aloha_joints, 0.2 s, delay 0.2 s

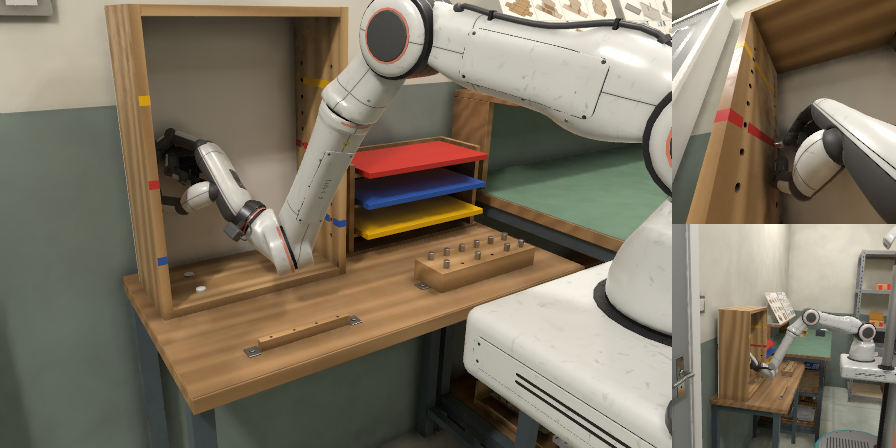R joints -18 71 81 24 -110 72, 816 346 218, 66 75 -9, 40 -24 89, 9, tips 24 45 154, 25 90 155, 9 62 105, -14 57 93, -30 56 84. Torso joints 515. Base. Camera -182 562 480, 80 -49 -35, -52 -85 0
[-0.308, 1.238, 1.418, 0.417, -1.915, 1.254, 0.07, 0.024, 0.045, 0.154, 0.025, 0.090, 0.155, 0.009, 0.062, 0.105, -0.014, 0.057, 0.093, -0.030, 0.056, 0.084, 0.515, 0.000, 0.000, 0.000]

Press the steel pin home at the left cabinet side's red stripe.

[-0.283, 1.228, 1.437, 0.398, -1.930, 1.260, 0.04, 0.024, 0.047, 0.154, 0.025, 0.086, 0.157, 0.009, 0.062, 0.105, -0.014, 0.057, 0.093, -0.030, 0.056, 0.084, 0.515, 0.000, 0.001, 0.003]
